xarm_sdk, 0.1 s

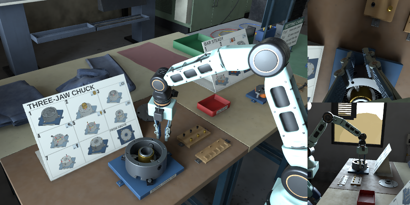R 542 -14 89, 3 -14 -99, -96 -29 1, 22. Camera 69 690 805, 50 -67 -55, -79 -61 3
arm.set_servo_cartesian([542.4, -14.4, 88.6, 179.5, -8.3, -73.1])
arm.set_gripper_position(139)

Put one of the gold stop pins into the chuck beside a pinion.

arm.set_servo_cartesian([507.3, -56.0, 86.1, 178.8, -28.0, -74.3])
arm.set_gripper_position(154)
